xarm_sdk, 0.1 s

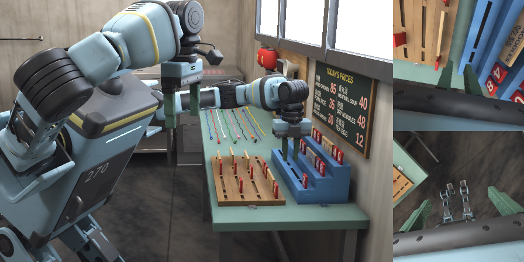R 415 -120 333, 0 0 -100, 0 -100 0, 110. L 570 328 114, 1 1 -100, 90 43 1, 22. Base. Camera 795 -901 541, -39 88 -27, 91 41 -1
right.set_servo_cartesian([415.0, -119.9, 332.9, -180.0, 0.1, 0.0])
right.set_gripper_position(850)
left.set_servo_cartesian([570.4, 327.9, 114.5, 179.4, -0.1, 115.3])
left.set_gripper_position(170)
base.move(0.0, 0.0, 0.0)

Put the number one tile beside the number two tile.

right.set_servo_cartesian([415.1, -119.9, 333.1, -180.0, 0.0, 0.0])
left.set_servo_cartesian([518.4, 346.8, 116.8, 179.7, -0.1, 115.3])
